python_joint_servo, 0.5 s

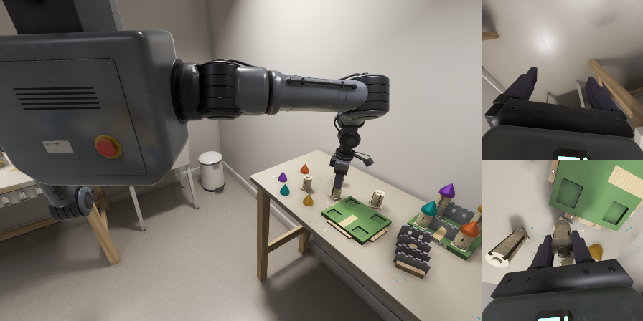R joints 64 81 -93 71 -61 5 16, 352 -662 940, 0 0 -100, -91 41 0, 37. L joints 0 -1 17 99 -5 -99 -12, 419 349 876, 0 0 -100, 0 100 0, 94. Torso joints 557. Base. Camera -437 -318 1515, 86 6 -51, 5 -100 -3
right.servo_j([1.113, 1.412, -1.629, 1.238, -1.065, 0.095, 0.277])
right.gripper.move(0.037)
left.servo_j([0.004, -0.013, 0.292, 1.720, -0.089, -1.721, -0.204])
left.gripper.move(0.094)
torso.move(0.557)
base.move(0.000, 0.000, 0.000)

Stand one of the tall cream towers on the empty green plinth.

right.servo_j([1.134, 1.554, -1.598, 1.287, -1.121, 0.119, 0.098])
right.gripper.move(0.027)
